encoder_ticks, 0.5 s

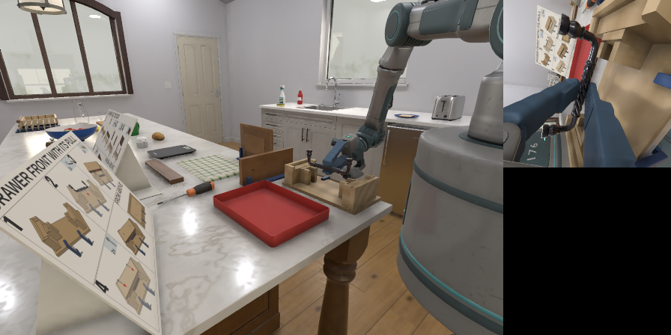R joints 41 77 82 49 83 106, 482 -143 80, 5 94 -34, -2 -34 -94, 14. Torso joints 423. Base. Camera -5 560 374, 75 -58 -33, -62 -78 -2
2509,2921,2986,2602,2993,3258,14,423,0,0,2048

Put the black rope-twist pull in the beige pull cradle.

2510,2938,2990,2610,2979,3238,9,423,0,0,2048
